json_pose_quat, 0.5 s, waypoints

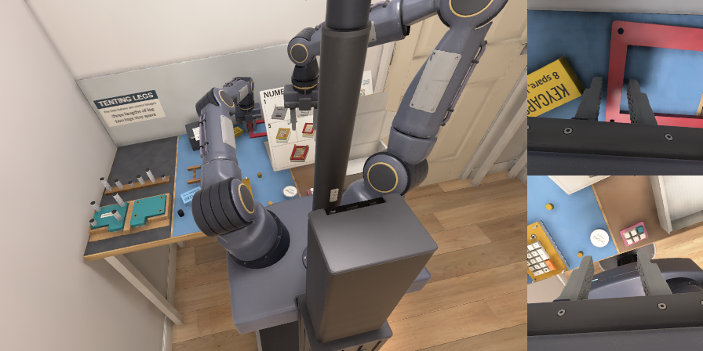R 311 -60 1117, 0 0 -100, -27 -96 0, 50. L 698 75 867, 10 -1 -99, -7 -100 0, 28. Base. Camera -325 138 1590, 70 -6 -71, -19 -98 -10
{"right": {"position": [0.311, -0.060, 1.117], "rotation": [0.000, 0.991, -0.135, 0.002], "gripper": 0.050}, "left": {"position": [0.698, 0.075, 0.867], "rotation": [0.003, 0.998, -0.034, 0.053], "gripper": 0.028}, "base": [0.000, 0.000, 0.000]}

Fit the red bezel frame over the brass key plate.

{"right": {"rotation": [0.001, 0.991, -0.135, 0.002]}, "left": {"position": [0.699, 0.076, 0.888], "gripper": 0.008}}
